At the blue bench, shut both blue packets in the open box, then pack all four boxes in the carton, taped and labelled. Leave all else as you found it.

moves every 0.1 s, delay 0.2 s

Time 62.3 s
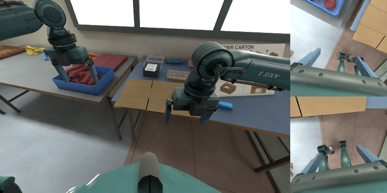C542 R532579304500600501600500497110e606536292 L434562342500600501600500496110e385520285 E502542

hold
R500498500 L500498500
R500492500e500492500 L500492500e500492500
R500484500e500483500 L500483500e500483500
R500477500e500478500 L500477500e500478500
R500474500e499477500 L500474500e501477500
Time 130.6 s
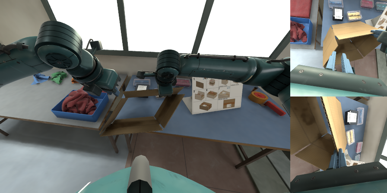C541 R517577349506585552490448585003e589536306 L470563326516587547595500468023e390538291 E498541

R499485502484500499500 L500500500
R500486502484501499500
R499486501485499498500
R498492493488493498500e490493502
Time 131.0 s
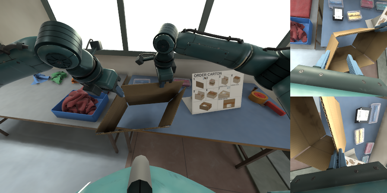C541 R517571350508596528489473596003e583532308 L470563326516587547595500468059e390538291 E498541

R496497483492487498500e499491498 Le499496499
R496500476493484498500e502489497
R496500474492484499500e501492498
R495501478493488499500e500492498
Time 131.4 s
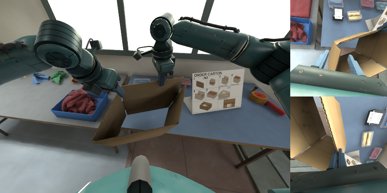C541 R516568345509599513475489596003e579528309 L470563326516587547595500468060e390537290 E498541

R496501483494493499500e499490498
R497500489496495500500e498493499
hold
hold
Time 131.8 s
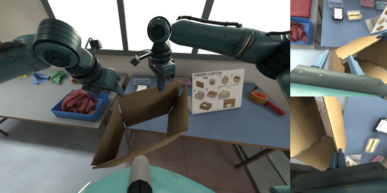C541 R514568337511599506462499592003e579524308 L470562326517587547595500467060e390536290 E498541

hold
R499498499499498501500
L500501501 B500499500
R499499499 B501497499
B502494499
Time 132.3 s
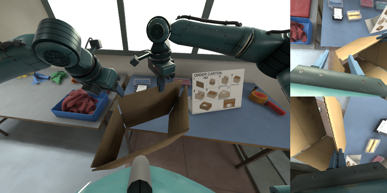C541 R514568337511599505461500592003e579523308 L470562326517587547595499467060e390536290 E498541

B502492499
B503490498
B504488498
B504485498
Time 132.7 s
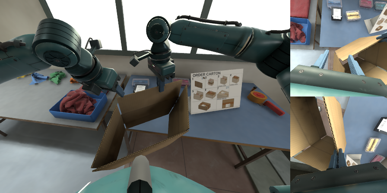C541 R514568337511599505461500592003e578523308 L470562326517587547595499467060e389536290 E498541

B505483497
B505481496
B506480496
R500499500499499501500 B507478496
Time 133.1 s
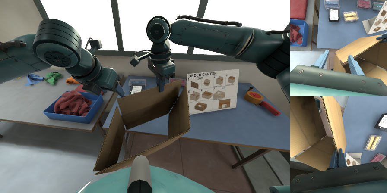C541 R514568337511599505460500592003e578523308 L470562326517587547595499468060e389536290 E498541

R500499500498499502500 B507475496
B507473496
B508472495
R500498499 B509471495
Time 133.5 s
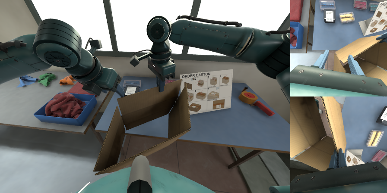C541 R514568337511599504460500591003e577523308 L471562326517587547595499468061e388536290 E498541

B509469495
B509467495
B510466494
B510465494
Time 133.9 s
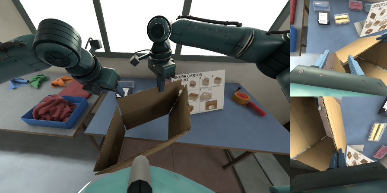C541 R514568337511599504460500592003e577523308 L471562326517587547595499468061e388536289 E498541

B510464494
B510463494
B511463493
B511462493
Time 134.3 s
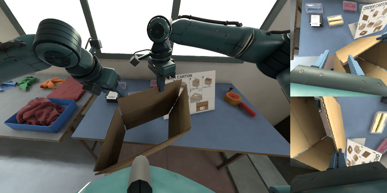C541 R514568337511599504460500592003e577523308 L471562326517586547595499468061e388536289 E498541

B511461493
B511460493
B512460493
B512460493
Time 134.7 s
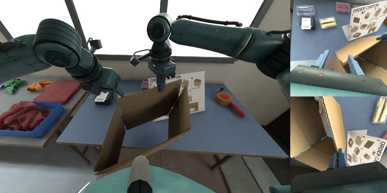C541 R514568337511599504460500592003e579523308 L471562326517587547595499468061e390536290 E498541

B511460493
B511460494
B511461494
B511461493
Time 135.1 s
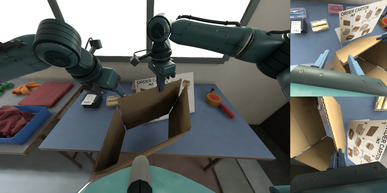C541 R514568336511599504460500592003e577523307 L471562326517587547595499468061e387536289 E498541

B511462493
B511462493
B511463494
B511464494
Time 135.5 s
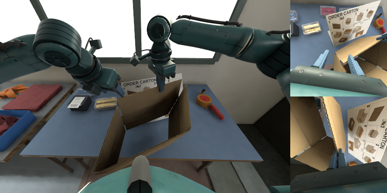C541 R514568337511599504460500592003e579523308 L471562326517587547595499468061e390536290 E498541

B510465494
B509466494
B509467494
B509468495
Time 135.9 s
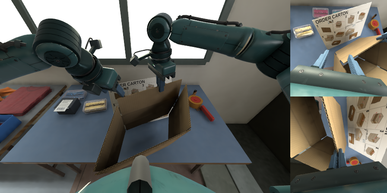C541 R514568336511599504460500592003e579523308 L471562326517587547595499468061e390536290 E498541

B509470495
B508472495
B508473495
B507475496
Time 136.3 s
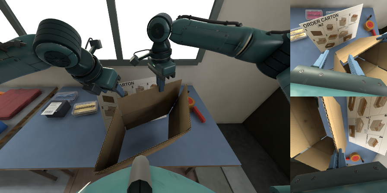C541 R514568337510599504460500592003e577523308 L471562326517587547595499468061e388536289 E498541

B507477496
B506479496
B506481497
B505483497
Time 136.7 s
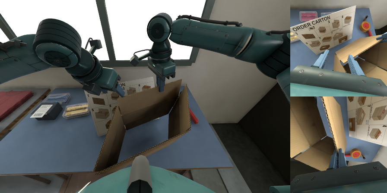C541 R514568337510599504460500592003e578523308 L471562326517587547595499468061e388536290 E498541

B504485497
B503488498
B503490499
B503492499
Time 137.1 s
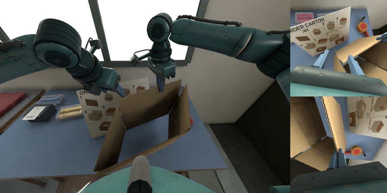C541 R514568337510599504460500592003e578523308 L471562326517587547595499468061e389536290 E498541

B502494499
B501496499
hold
hold
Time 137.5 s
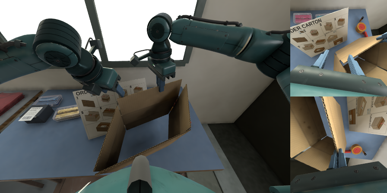C541 R514568336510599504460500592003e579523308 L471562326517587547595499468061e389536290 E498541

hold
R500499500499500501500 L493490496501496507500
L487477490501492514500
L481465484499491520500e518452503
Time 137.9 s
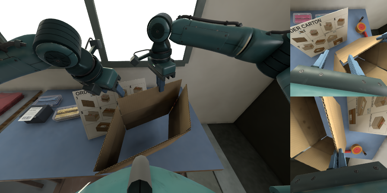C541 R514568336510599504460500592003e579523308 L470562326515587547595500469060e390536290 E498541

R500500500500500500500 L475459479495491524500e517435492
L473460476491493522500e513437482
L474466473487496518500e507449476
L473475465481499511500e496463470
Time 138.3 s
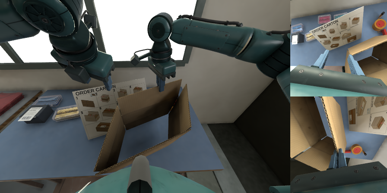C541 R514568337510599504460500592003e579524308 L461547318482588544594529480060e396517291 E498541

L473488458476499502500e484477465
L478514457477495488500e468499464
L486537462482489478500e457525469
L493541473489488478500e461534476
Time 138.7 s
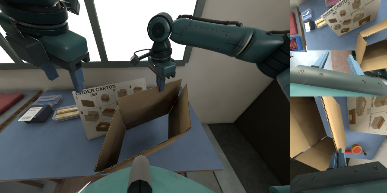C541 R514568337510599504460500591003e579523308 L449539302472595516591531473060e394500278 E498541

L499533486495490483500
L502518494498494491500
L501506498
L500500500500499500500
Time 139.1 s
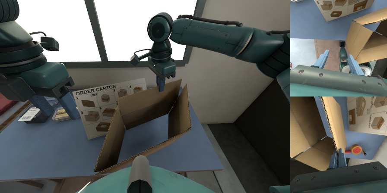C541 R514568337510599504460500591003e579523308 L447554293498600501599502484060e379512267 E498541

hold
hold
R502508500 L507506507
R504517502 L514512513
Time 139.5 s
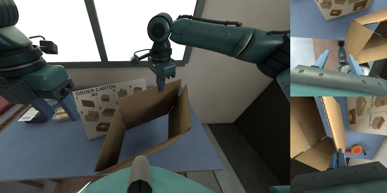C541 R514568337510599504460500592003e579523308 L447555292500600500599500487060e378513266 E498541

R503521506499499500500 L516515515
R499520510 L516514515
R494518514 L515514514
R492514518 L515514514
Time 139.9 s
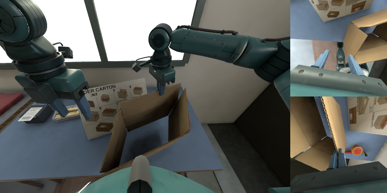C541 R515575338510599504459501591003e580527308 L452560298500600500599500487060e381512272 E498541

R492513519 L516514515
R492513518502500499500 L516514515
R493513517 L515513514
R494512515 L514512513
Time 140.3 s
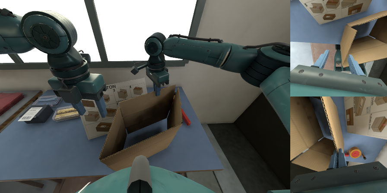C541 R512581346510599503459501591003e575531311 L460566304500600500599500487060e387512280 E498541

R496507510 L509508508e509499508
Le503497501
R500500500
hold
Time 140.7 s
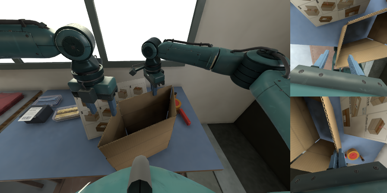C541 R510585351509600503459501591003e570533312 L465571309500600500599500487060e393513285 E498541

R500500501501500499519 L500502500
R500501501 L501513500500499500500
R500502500 L502524499500498500500
R501504500500500501500 L502526500500498500500
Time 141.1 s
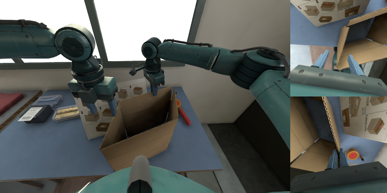C541 R510585351509599504459501591009e570533312 L465571309500600500599500487060e393512285 E498541

R502505501499500502500 L501523500500498500500
R503507501499500503500 L501521499
R503508501498500505500e510505498 L501519499
R503509501498500506500e510504498 L500518500
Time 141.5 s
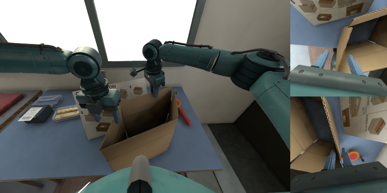C541 R510587352508600503459500591022e571534312 L465583308500600500599500490060e393517288 E498541

R504509502498500505500 L500518500e501505503
L500511500
hold
hold
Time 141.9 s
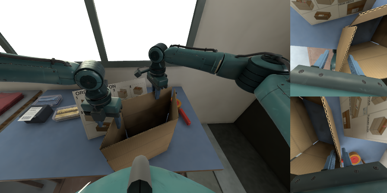C541 R512591352501600500459500591022e575537311 L465590308500600500599500490060e394520290 E498541

hold
R500500500500500500478 L500500500500500500460
L500500500500500500460
L500500500500500500460
L500500500500500500460
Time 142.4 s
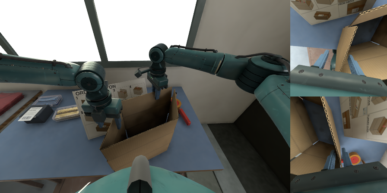C541 R512591352500600500459500591019e575537311 L465590308500600500599500490057e394520290 E498541

L500500500500500500461
hold
hold
hold
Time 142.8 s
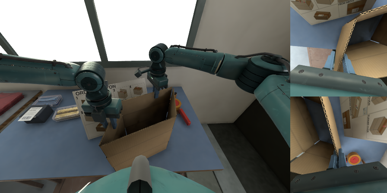C541 R512591352501600500459500591003e575537311 L465590308500600500599500490021e394520290 E498541

L499500500
hold
R502501500500500500500
hold
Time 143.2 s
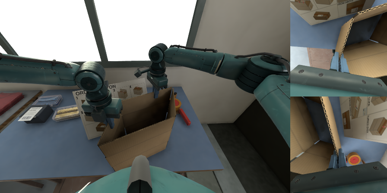C541 R511591352500600500459500591003e575537311 L466590308501600500599499489003e394520290 E498541

hold
R493500500 L497499501500488501500
R485499500 L496498501500478501500
R481499499 L496498500500474501500
R482498497 L497499500500474502500
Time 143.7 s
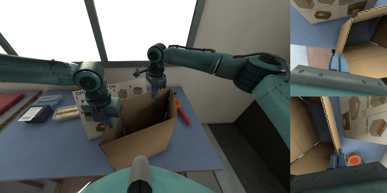C541 R508591352500600500460500592003e574537312 L465590309501600500600499498003e393520290 E498541

R483499496 L498499501499474502500
R483499494 L498500500499474501500e502494499
R483499492 L498500500499473501500
R484499490 L498500500499473502500
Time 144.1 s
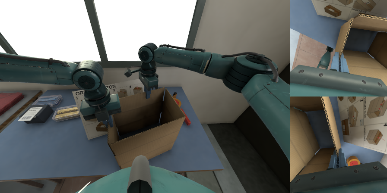C541 R500590351499600500460500592003e567537313 L465589309501600501594499533003e393519289 E498541

R486499489 L498500501499473502500
R487500488 L497501501499473501500
R488500486 L497501500499474501500
R489499484 L497501500499473502500e501493499
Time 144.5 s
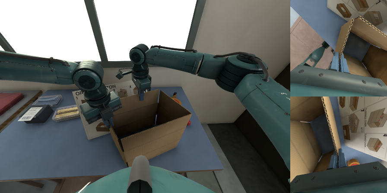C541 R493590347499600500460499592003e562537314 L465589308501600501579499561003e394517289 E498541

R491499483 L498500500499473502500
R493499482 L497500501499473502500
R494500481 L497501501499473501500
R495500482 L496501500500475501500
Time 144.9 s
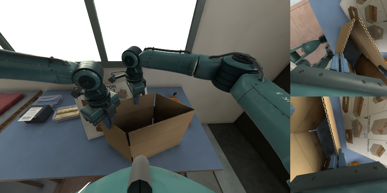C541 R487590340499600501461499592003e559537314 L465589308501600500549499587004e394516289 E498541

R499499488e498496500 L496501500500484502500
hold
R502500496
L497500504501496501500
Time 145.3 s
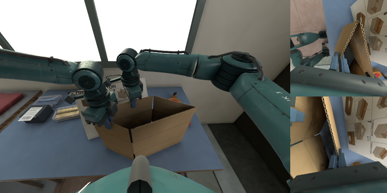C541 R484590335499600502461498592003e558536314 L465589308501600499525500597006e395515288 E498541

hold
R502500498 L498500504501498501500
R506500506 L498500504501507501500
R511499515 L498500503501517501500e499500500
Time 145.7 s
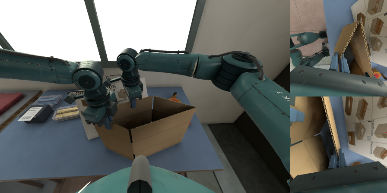C541 R484590334499600502461498592003e558536314 L465589308501600499525501597006e395515288 E498541

R515499520 L496501501501521501500
R516499521 L496502500500522501500
R517499519 L496502499499522502500
R518499518 L496501500499522502500
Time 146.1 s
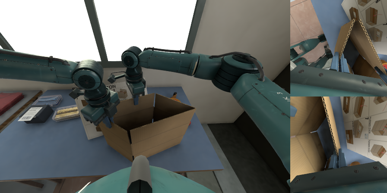C541 R487590341499600500460499592003e559537314 L465589309502600501551498586004e394515288 E498541

R518499515 L496501499499522502500e500499500
R517500512 L496501499499522502500
R516502509 L497503499499521502500
R514503508 L498505500499518502500
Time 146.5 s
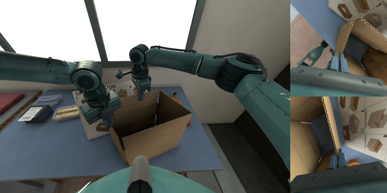C541 R493590347499600500460500592003e561537314 L465589309502600501579498561004e394517288 E498541

R510502505 L497504500499510502500
hold
hold
hold
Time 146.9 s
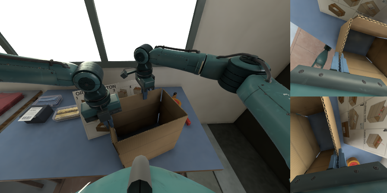C541 R497591350500600500460500592003e564538314 L465590309502600501591498541003e393518289 E498541

R503501501500499500537 L498501500499498502537
hold
R501501500
hold
hold
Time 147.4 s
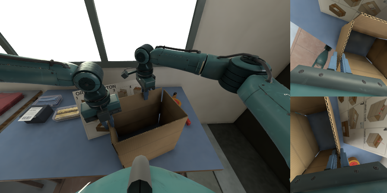C541 R498591350500600500459500591016e564538313 L464591309501600501591499542016e393519289 E498541

hold
hold
hold
hold
hold
